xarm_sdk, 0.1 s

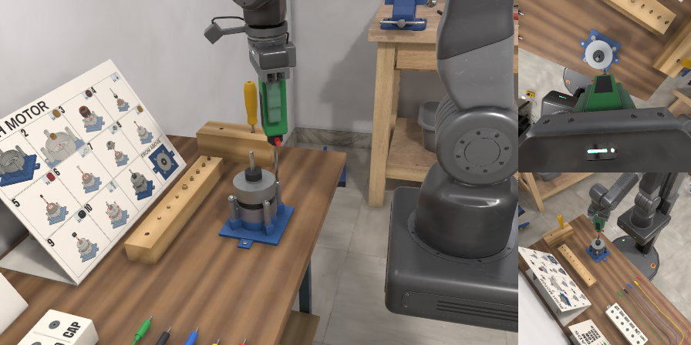R 390 -72 236, 0 0 -100, 45 -89 0, 42. Camera 178 674 579, 27 -81 -52, -96 -27 -7
arm.set_servo_cartesian([390.2, -72.3, 236.0, 179.7, -0.1, 26.7])
arm.set_gripper_position(323)

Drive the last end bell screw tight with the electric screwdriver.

arm.set_servo_cartesian([389.5, -72.9, 230.1, 179.9, 0.0, 25.9])
arm.set_gripper_position(244)
